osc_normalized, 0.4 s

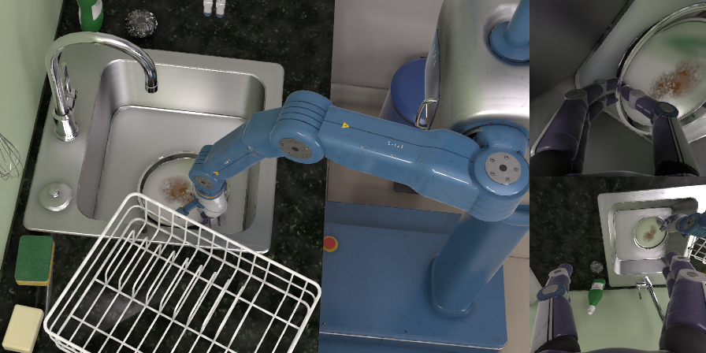R 580 -200 533, 0 0 -100, 1 100 0, 126, tips 0 -75 146, 12 74 147, -12 74 147. L 559 82 64, 0 0 -100, 64 -77 0, 0, tips 0 12 144, 12 -4 145, -12 -4 145. Camera 518 914 1842, -4 -47 -88, -99 -8 8

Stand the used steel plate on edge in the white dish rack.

[0.000, 0.000, 0.000, 0.000, 0.000, 0.000, -1.00, 0.000, 0.000, 0.000, 0.000, 0.000, 0.000, 0.000, 0.000, 0.000, 0.020, -0.024, 0.142, 0.000, 0.000, 0.000, 0.99, 0.000, 0.000, 0.000, 0.000, 0.006, -0.001, 0.000, 0.009, 0.004]
